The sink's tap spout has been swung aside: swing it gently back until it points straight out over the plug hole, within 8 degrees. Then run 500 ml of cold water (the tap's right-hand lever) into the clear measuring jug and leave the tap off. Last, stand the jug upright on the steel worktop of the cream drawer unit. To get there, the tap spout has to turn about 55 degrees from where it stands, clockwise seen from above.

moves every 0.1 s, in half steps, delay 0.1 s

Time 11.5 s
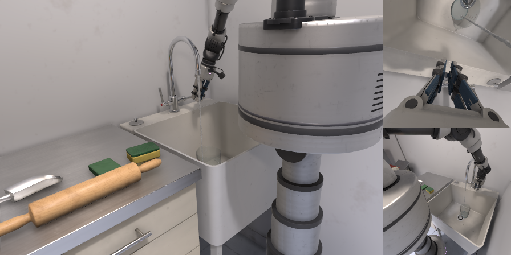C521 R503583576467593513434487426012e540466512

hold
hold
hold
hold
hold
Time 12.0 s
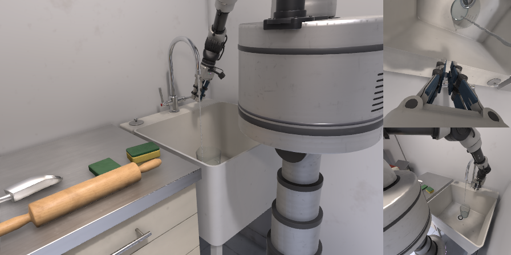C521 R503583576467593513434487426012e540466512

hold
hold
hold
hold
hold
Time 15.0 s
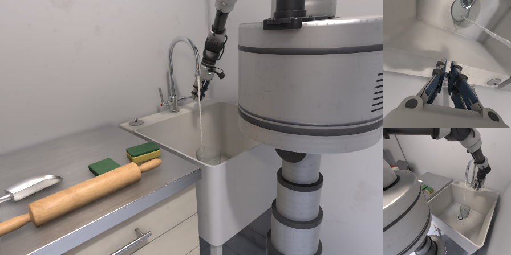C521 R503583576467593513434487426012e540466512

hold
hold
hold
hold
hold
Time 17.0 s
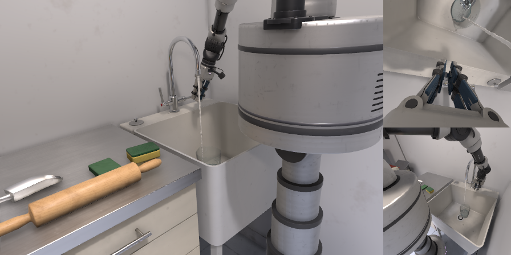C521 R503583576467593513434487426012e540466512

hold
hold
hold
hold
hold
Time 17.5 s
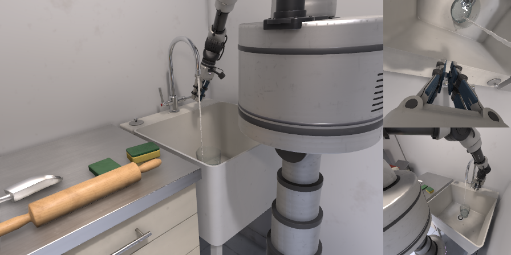C521 R503583576467593513434487426012e540466512

hold
hold
hold
R501504499
R499492501500498503500
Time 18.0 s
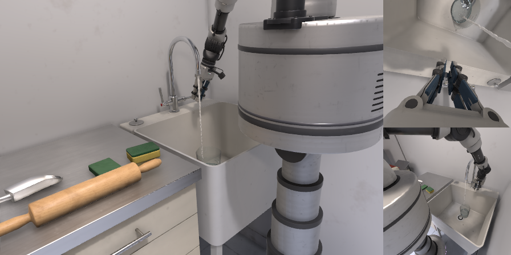C521 R503583576467593513434487426012e540466512

R496478507503498506500
R489462514507498510500
R482446522512498514500
R474442530516498515500
R468448536515496517500
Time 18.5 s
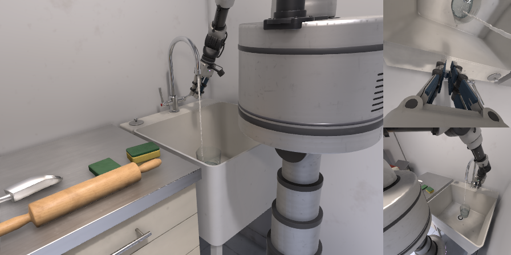C521 R500576579461590519433487427013e540460512

R463458542515498517500
R460466545513500518500
R459474546513500518500
R460484545512500517500
R462492543509500514500
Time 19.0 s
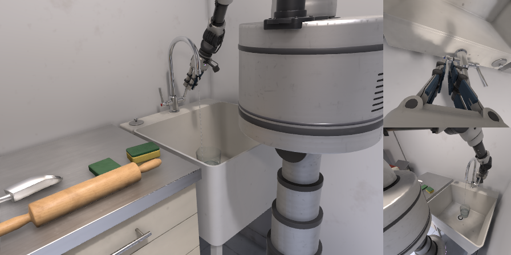C521 R493570588453584527435487426013e540461512

R468498536
R479500525
hold
R488500513503502506500
hold
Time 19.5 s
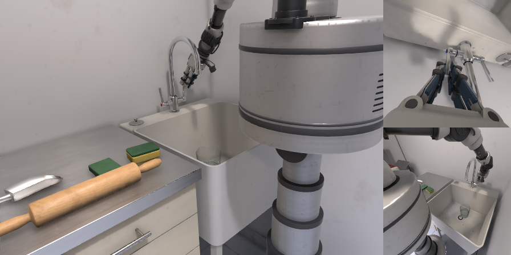C521 R490569591450582528435486425012e540466511

hold
hold
R490500510
R494500506501500501517
hold
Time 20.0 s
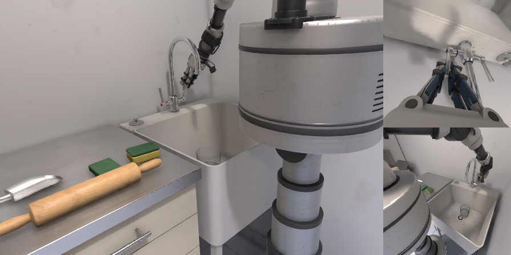C521 R490569591450582529435486425014e540465511

R497502503
hold
hold
hold
R503500497500502500508
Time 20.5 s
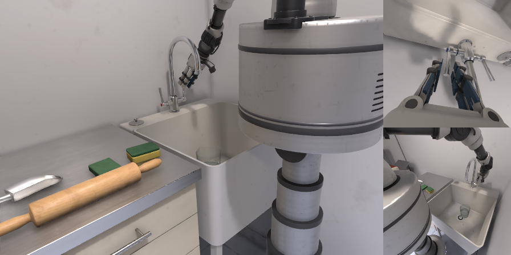C521 R489569592449581529435486425030e540466511

R519500485496508499500
R537502469491514495510
R558504453486522489500
R569506442483528486500
R573508437478532485500
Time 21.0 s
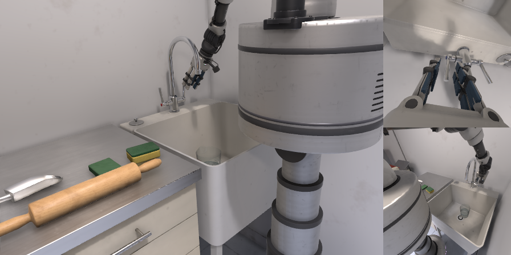C521 R499570584458586529425485436040e541454512

R571512440478534485503
R565516446478534485500
R561518447478532485500
R555522450477532484500
R554524455477534484503
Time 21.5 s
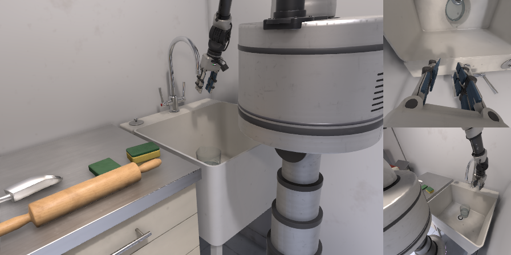C521 R515574570477595521408486463044e542446511

R550526456477534484500
R550530453478534485500
R548538449480532484500
R547548442480532484505
R536564433481530485500
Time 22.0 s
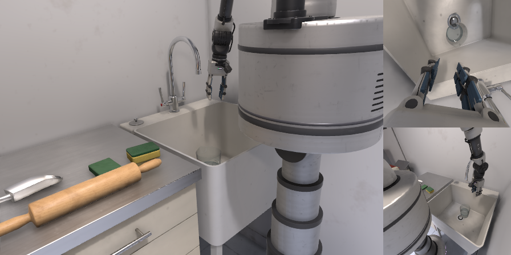C521 R525581560491599510401492488049e542448511

R528578424483526486504
R514586422487520490500
R504586426490514493500
R498572441
R498550459497504497500
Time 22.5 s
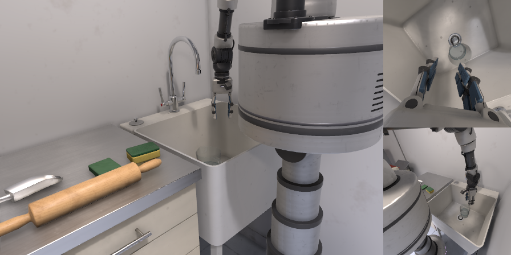C521 R529600543499600500400499504053e539460511

R499526480
hold
R500502500
hold
hold
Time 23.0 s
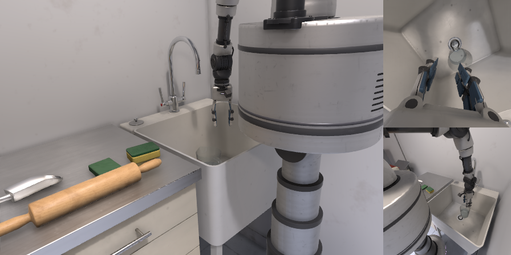C521 R529603540500600500400500505053e538463511

R500502500
R500514500e500514500
R500532500e500532500
R501550499e500550500
R500554500e500554500
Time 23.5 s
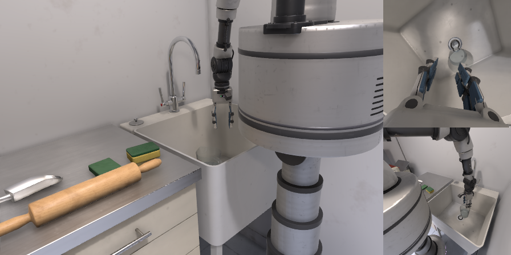C521 R529609540500600500400500505053e538468511

R500552500e500552500
R499550501e500550500
R499548501e500548500
R499550501e500550500
R500552500e500552500
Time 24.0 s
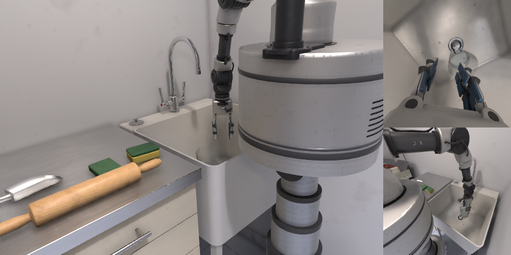C521 R529622540500600500400500505053e538481511

R500548500e500548500
R500536500e499534501
R500518500
hold
hold
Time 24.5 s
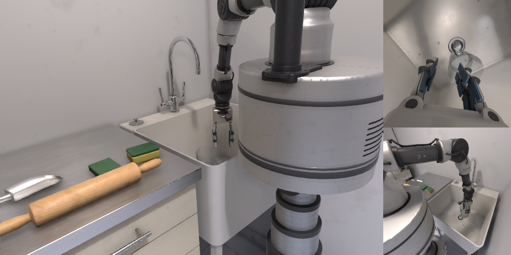C521 R529628540500600500400500505053e538487511

hold
hold
hold
R492514514500498500497
R484530529500496500492
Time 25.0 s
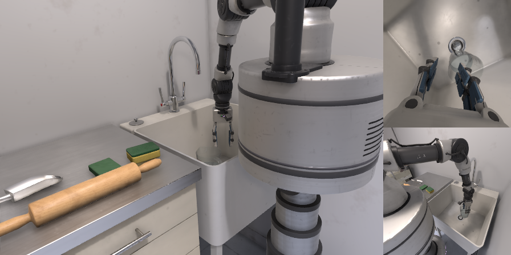C521 R528630542500600500400500504049e538488511

R481554532500494500500
R486568520500496500492
R495574509
R499570504501500501460
R500560503501500501462
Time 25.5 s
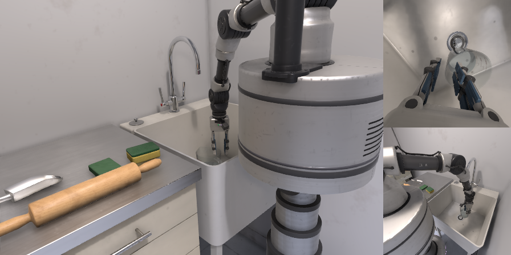C521 R525643545500600499400500502035e538507508

R500548500
R500528500
hold
hold
hold
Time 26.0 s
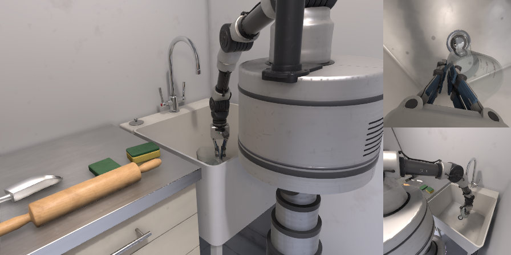C521 R525650545499600500400499502009e539514506

R501484499
R501464499
R504436490
R502414480
R505394460
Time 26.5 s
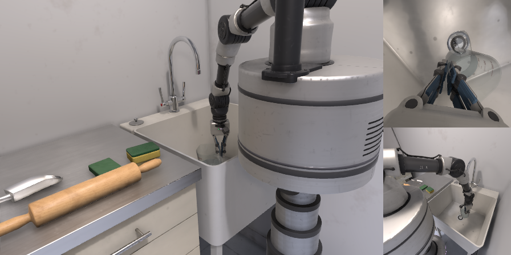C521 R526640543500600501400500502008e537502509

R504390446
R491388442
R477392445
R463392451
R455394454
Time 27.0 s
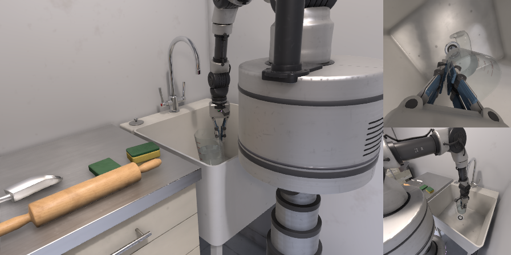C521 R523615531500600501400500502008e532472508

R448392456
R445392456
R448396456
R448396456
R448396456
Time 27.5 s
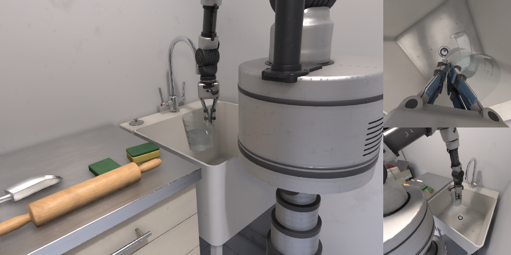C521 R511591520500600500400500502008e524449497

R447394458
R442396456
R435402455
R425412451
R414422451
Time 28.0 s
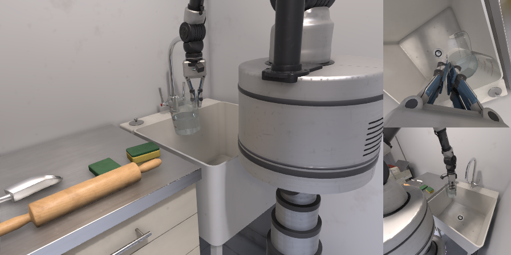C521 R497568510501600500400501502008e521431480

R405436452
R396450453
R388468455
R384482456
R383492458
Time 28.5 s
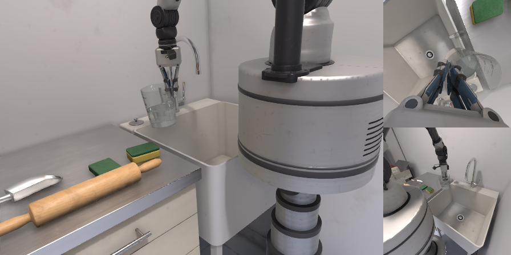C521 R473558499501600500400501502008e511428468

R383494458
R383496458
R383496458
R387498459
R394500460
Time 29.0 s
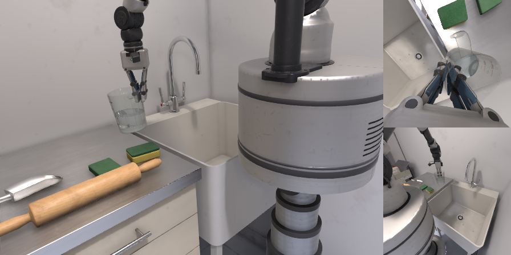C521 R446558489502600500400502502008e498437461

R408506463
R423512468
R443514473
R460510481
R477504489
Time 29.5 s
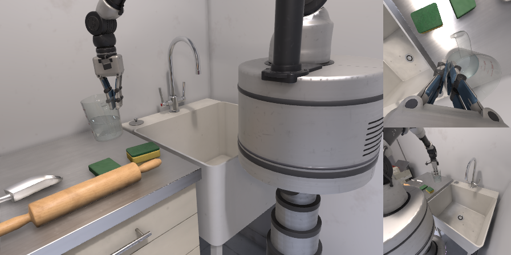C521 R428561481501600500400501502008e490448457

hold
hold
hold
hold
hold
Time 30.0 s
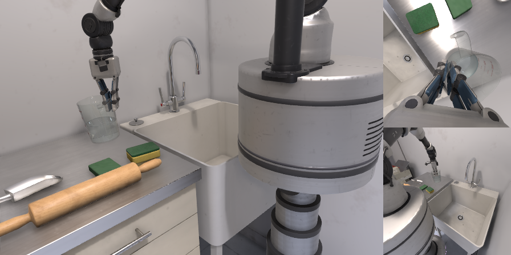C521 R427561481501600500400501502008e489449456

R500506500
R500518500500500503500
R500528500
R500528500
R500526500
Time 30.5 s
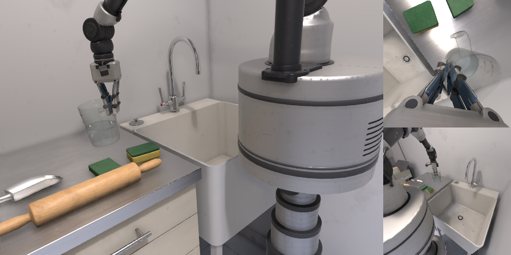C521 R427566481500600500400500502008e488452457

R500520500
R500512500
R503508500
hold
hold
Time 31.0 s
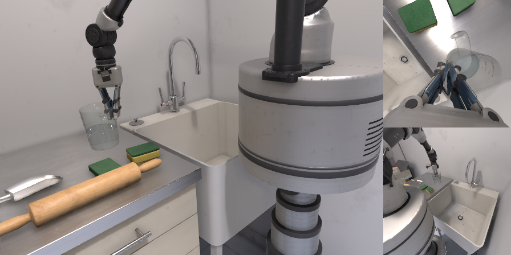C521 R428569481498600500400498502008e488453457

R499506499500500497530
hold
R499508499
R500502500
hold
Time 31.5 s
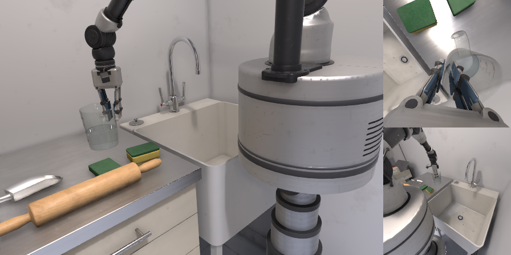C521 R427570481499600500400499502032e487454457

hold
hold
hold
R500498500
R500480500
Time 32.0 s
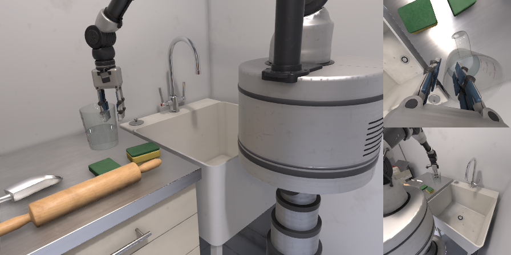C521 R428570481500600500400500502038e487454457

R500460500500500500504
R500432500
R503418500500500500510
R504406501
R511406500499500499518
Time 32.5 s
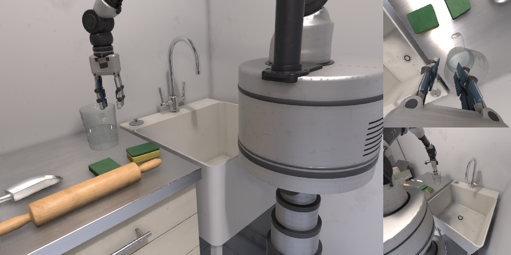C521 R428552481499600500400499502050e491444456

R525408499
R534414499500500497517
R534432499
R525450499500500500500
R514474500
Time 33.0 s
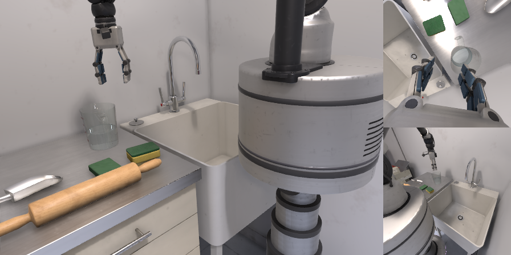C521 R434536481500600500400500502069e500431453

hold
hold
hold
hold
hold
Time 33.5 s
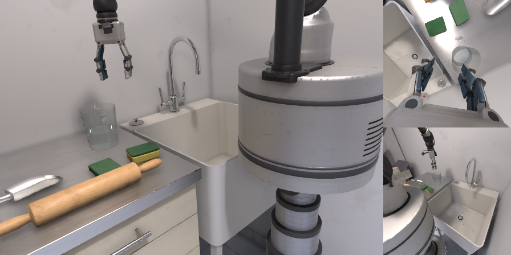C521 R435535481500600500400500502069e501430453

hold
hold
hold
hold
hold
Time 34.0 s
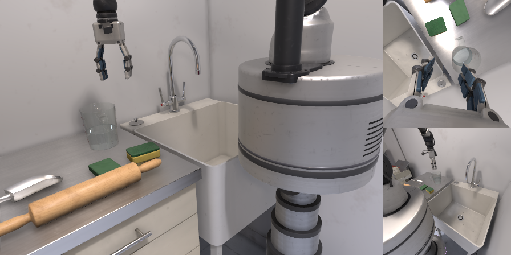C521 R435535481500600500400500502069e501430453

hold
hold
hold
hold
hold
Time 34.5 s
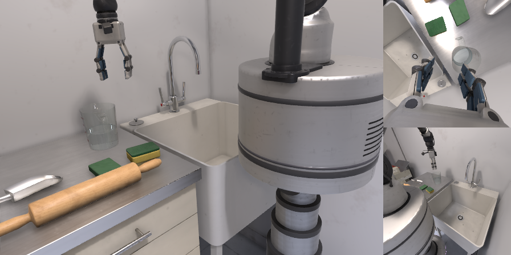C521 R435535481500600500400500502069e501430453

done
